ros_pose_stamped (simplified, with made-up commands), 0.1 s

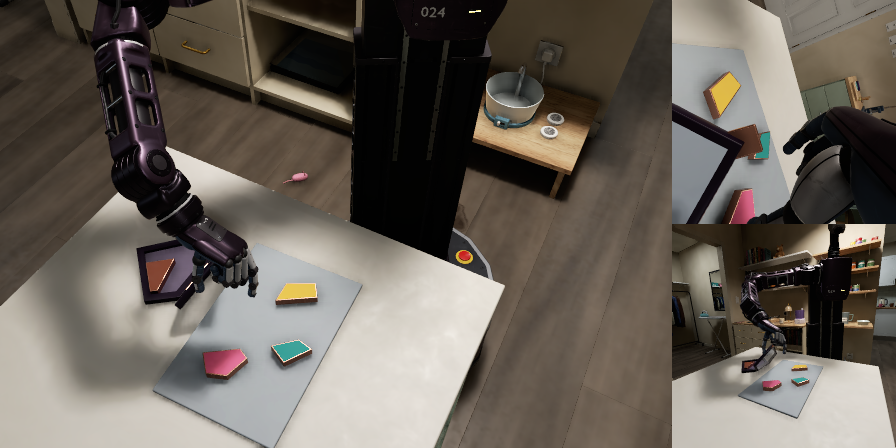R 454 -343 109, 39 -5 -92, 13 99 0, 42, tips 13 2 104, 13 77 105, 5 37 62, -9 33 56, -18 33 49. Base. Camera 957 -198 855, -64 2 -77, 3 100 0
pose: {position: {x: 0.4540, y: -0.3429, z: 0.1089}, orientation: {x: 0.062, y: 0.978, z: -0.012, w: 0.201}}
gripper: {position: 0.0425}
thumb: {thumb_x: 0.0128, thumb_y: 0.0016, thumb_z: 0.1044}
index: {index_x: 0.0128, index_y: 0.0766, index_z: 0.1052}
middle: {middle_x: 0.0053, middle_y: 0.0369, middle_z: 0.0622}
ring: {ring_x: -0.0086, ring_y: 0.0335, ring_z: 0.0555}
little: {little_x: -0.0184, little_y: 0.0332, little_z: 0.0495}
base: {forward: 0.0000, left: 0.0000, turn_left: 0.000}

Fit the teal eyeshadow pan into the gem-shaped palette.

pose: {position: {x: 0.4693, y: -0.3187, z: 0.0979}, orientation: {x: -0.050, y: 0.981, z: 0.010, w: 0.187}}
gripper: {position: 0.0420}
thumb: {thumb_x: 0.0127, thumb_y: 0.0021, thumb_z: 0.1044}
index: {index_x: 0.0128, index_y: 0.0771, index_z: 0.1052}
middle: {middle_x: 0.0054, middle_y: 0.0369, middle_z: 0.0619}
ring: {ring_x: -0.0087, ring_y: 0.0341, ring_z: 0.0548}
little: {little_x: -0.0182, little_y: 0.0338, little_z: 0.0486}
base: {forward: -0.0001, left: -0.0001, turn_left: 0.000}
